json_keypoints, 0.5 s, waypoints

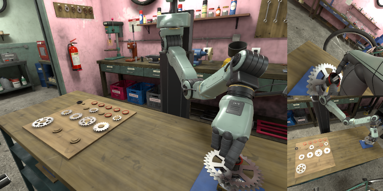R 772 311 129, 2 -1 -100, 95 -32 2, 20, tips 23 29 129, 23 83 130, 8 54 78, -13 51 69. Base. Camera 1150 226 450, -86 -36 -37, -37 93 -5
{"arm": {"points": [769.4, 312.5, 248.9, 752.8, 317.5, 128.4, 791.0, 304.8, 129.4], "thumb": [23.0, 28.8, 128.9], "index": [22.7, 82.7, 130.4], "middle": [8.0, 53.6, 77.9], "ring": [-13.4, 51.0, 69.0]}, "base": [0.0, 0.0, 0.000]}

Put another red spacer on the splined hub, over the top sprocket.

{"arm": {"points": [769.8, 312.6, 242.3, 760.3, 315.1, 122.1, 784.2, 307.2, 122.7], "thumb": [22.8, 32.3, 127.3], "index": [23.6, 75.4, 127.6], "middle": [8.0, 53.4, 76.4], "ring": [-13.4, 51.6, 67.5]}}
